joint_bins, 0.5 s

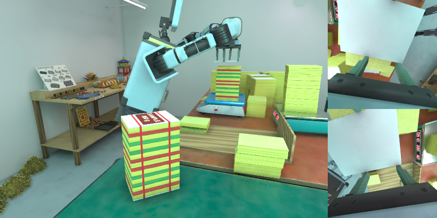R joints 137 19 -91 78 -69 105 -5, 513 -100 400, -2 -5 -100, 91 -42 1, 76. L joints 138 12 -93 72 -69 102 -54, 522 50 400, 2 4 -100, -91 42 0, 75. Torso joints 444. Base. Camera -72 -1422 464, 10 96 -27, 99 -11 -2

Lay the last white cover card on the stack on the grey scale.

115 87 123 71 116 121 109 176 116 143 121 115 112 124 95 174 128 128 128 128
